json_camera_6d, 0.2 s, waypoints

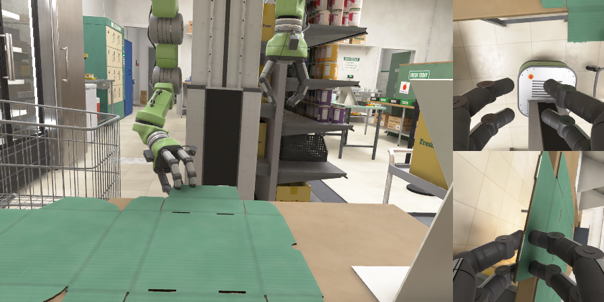R -98 82 758, 47 62 -63, 29 -78 -55, 0, tips 18 -8 144, 18 7 144, -18 6 144, -18 -8 145. L 133 -122 789, -5 98 21, -100 -5 1, 30, tips 18 23 146, 18 -23 146, -18 -23 146, -18 23 146. Base. Camera 253, 5 -98 -21
{"right": {"position": [-0.098, 0.082, 0.758], "rotation": [0.837, -0.075, 0.543, 0.289, -0.781, -0.553], "gripper": 0.000, "thumb": [0.018, -0.008, 0.144], "index": [0.018, 0.007, 0.144], "middle": [-0.018, 0.006, 0.144], "ring": [-0.018, -0.008, 0.145]}, "left": {"position": [0.133, -0.122, 0.789], "rotation": [-0.019, 0.212, -0.977, -0.999, -0.054, 0.008], "gripper": 0.030, "thumb": [0.018, 0.023, 0.146], "index": [0.018, -0.023, 0.146], "middle": [-0.018, -0.023, 0.146], "ring": [-0.018, 0.023, 0.146]}, "base": [0.000, 0.000, 0.000]}

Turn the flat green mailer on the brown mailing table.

{"right": {"position": [-0.097, 0.083, 0.758], "rotation": [0.842, -0.067, 0.535, 0.295, -0.774, -0.560], "gripper": 0.000, "thumb": [0.018, 0.007, 0.136], "index": [0.018, -0.019, 0.129], "middle": [-0.018, -0.018, 0.129], "ring": [-0.018, 0.019, 0.128]}, "left": {"position": [0.134, -0.122, 0.789], "rotation": [-0.019, 0.213, -0.977, -0.998, -0.057, 0.008], "gripper": 0.030, "thumb": [0.018, 0.023, 0.146], "index": [0.018, -0.023, 0.146], "middle": [-0.018, -0.023, 0.146], "ring": [-0.018, 0.023, 0.146]}, "base": [-0.007, -0.057, 0.082]}
